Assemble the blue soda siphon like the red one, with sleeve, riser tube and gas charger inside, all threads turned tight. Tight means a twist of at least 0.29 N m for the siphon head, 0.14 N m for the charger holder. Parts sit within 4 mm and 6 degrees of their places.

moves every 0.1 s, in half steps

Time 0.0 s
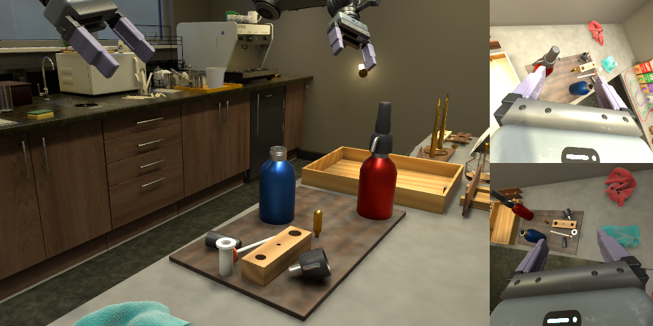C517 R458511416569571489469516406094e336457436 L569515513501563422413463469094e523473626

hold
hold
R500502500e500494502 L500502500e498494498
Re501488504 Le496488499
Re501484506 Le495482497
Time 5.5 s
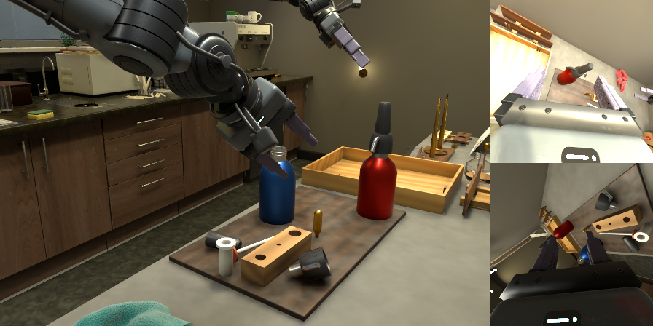C517 R520547404561563548431572491054e411468362 L577514529550563440452463421094e470460585

R430574538560568540500
R430574538558568541500
R432572535556570539500
R433568533550566534500
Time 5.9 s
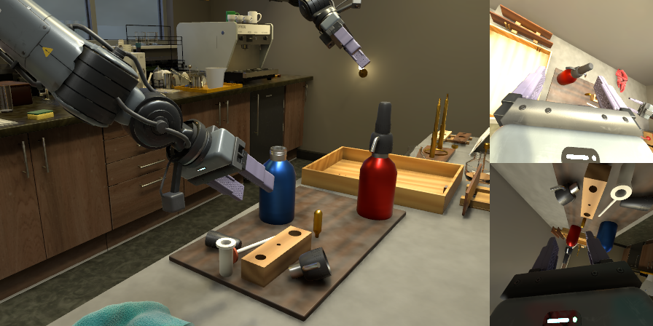C517 R505563412566562543427538557054e401471384 L577514529550563440452463421094e470460585

R441562529543558529500
R452550523536548523500
R459538519527536519500
R472524512517524513500
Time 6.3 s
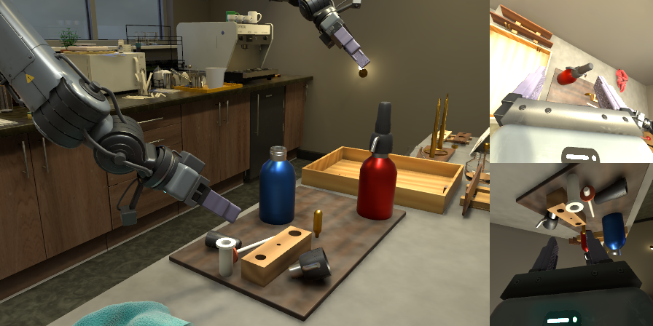C517 R493574418569563535451506587054e399470400 L577514529550563440452463421094e470460585

R483514508510514508500e500500529
R493506504505506503500e500502516
hold
R500500498500500500500
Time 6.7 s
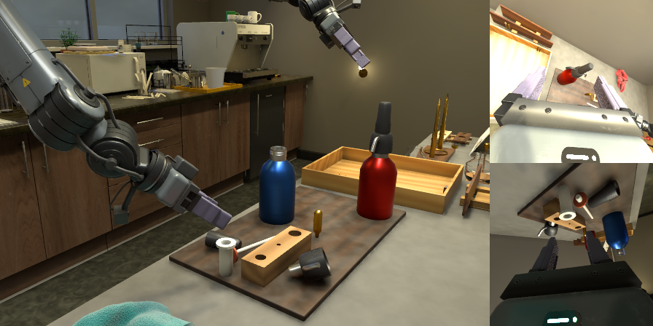C517 R491576419569564533457500590054e399471403 L577515529550563440452463421094e470461585

hold
hold
R507512503
R511526504
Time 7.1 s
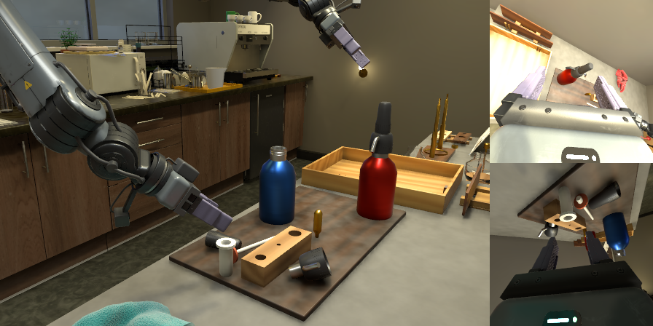C517 R492578419569564533457500590054e399471403 L577514529550563440452463421094e470461585

R518538506
R518546506
R518544506
R513536505498500500460
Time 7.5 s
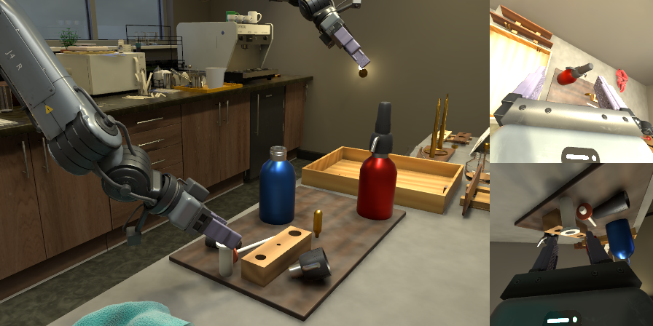C517 R495587420569564533457500590054e407477402 L577514529550563440452463421094e470461585

R507522503498500500460
R502510502500500502460
hold
R500500500500500500460
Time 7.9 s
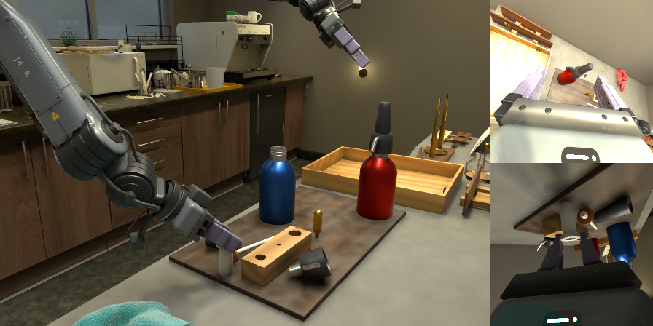C517 R496589421569565533457500590034e410479402 L577514529550563440452463421094e470461585

R500500500500500500466
hold
hold
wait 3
R500486500
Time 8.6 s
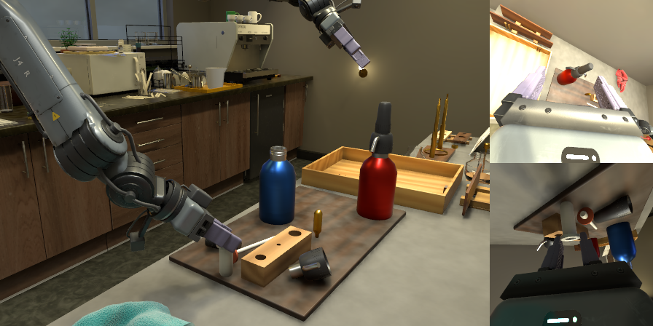C517 R496589421569565533457500590033e410479402 L577514529550563440452463421094e470461585

R500470500
R501450506500498498500
R507436513499492496500
R519432529499482494500
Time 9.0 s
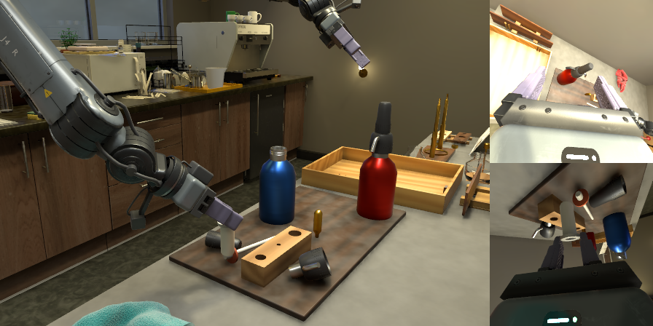C517 R497578423568564536453501588033e403474403 L577514529550563440452463421094e470461585

R528432545498472492500
R536426564498464492500e500498480
R538420580501458494500e511506475
R540422590501456496500e523516474
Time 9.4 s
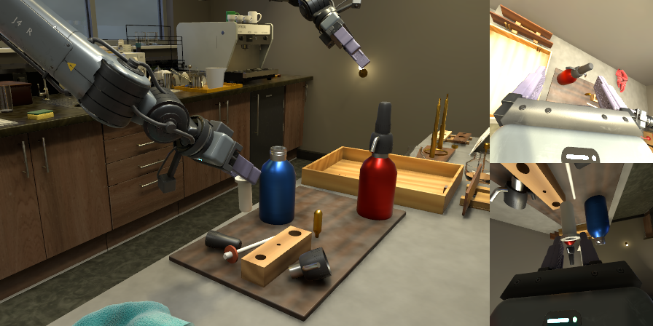C517 R505561438559561553430505571033e403474399 L577514529550563440452463421094e470461585

R539426594500458500500
R537430596500462502500
R536432599502466502500
R536438601500470502500
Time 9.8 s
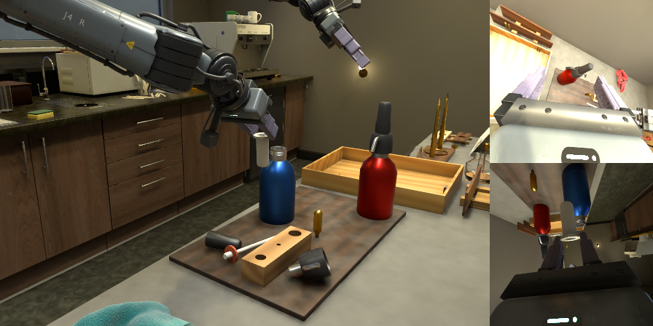C517 R513546459541561567413504550033e412480396 L577514529550563440452463421094e470461585

R537446603500474502500e564536529
R536460601498478502500
R530478592497482505500
R524492571495486505500
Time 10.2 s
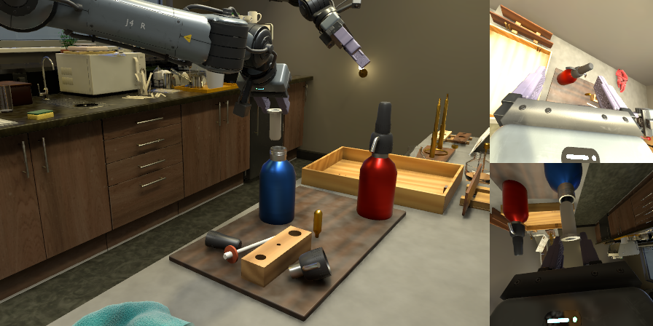C517 R520539480529563572406502535033e426487403 L577514529550563440452463421094e470461585

R515506548497490503500
R505518523
R501524506
R500516500
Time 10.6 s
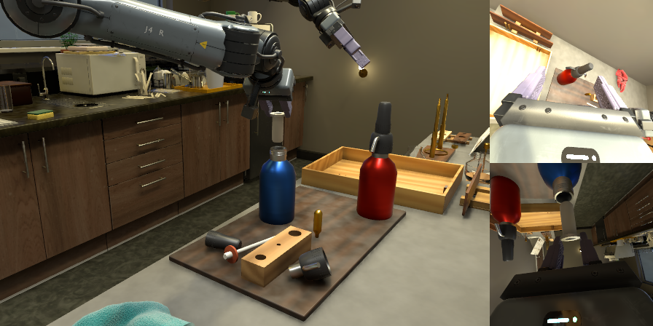C517 R521542484526565572405502532033e432489405 L577514529550563440452463421094e470461585

R502504498498500500500
hold
R500500500
hold
hold
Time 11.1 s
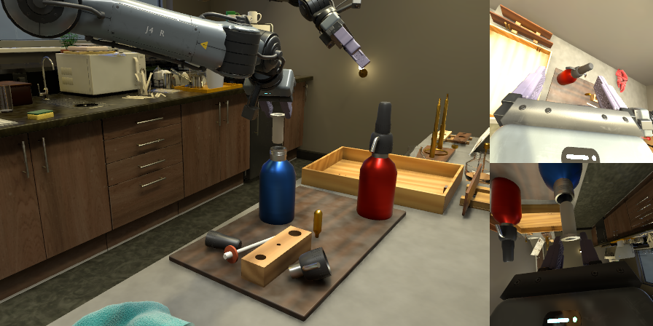C517 R521542484526565571405502532033e432489405 L577514529550563440452463421094e470461585

hold
R502510502502500502500
R505520503
R503534503
